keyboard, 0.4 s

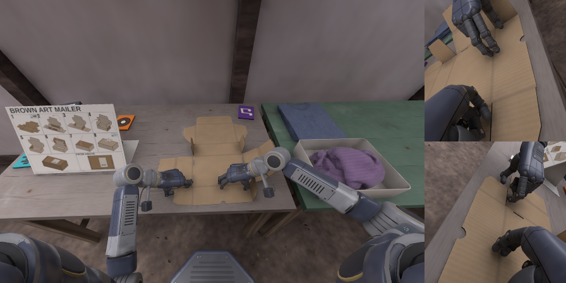R 90 605 287, -2 100 2, -99 -2 12, 84, tips 17 -1 124, 24 96 125, 7 100 126, -10 40 66, -21 39 60. L -137 623 278, 8 100 4, -92 9 -39, 30, tips 16 -16 107, 16 -77 107, 6 -43 74, -10 -40 66, -21 -39 59. Base. Head 0 48. Camera 622, 0 74 67, 100 0 0

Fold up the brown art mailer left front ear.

R> d1 f7 s2 k1 x1 thumb -1 -2 1 middle 0 -2 0 L> d4 r5 s1 l1 x2
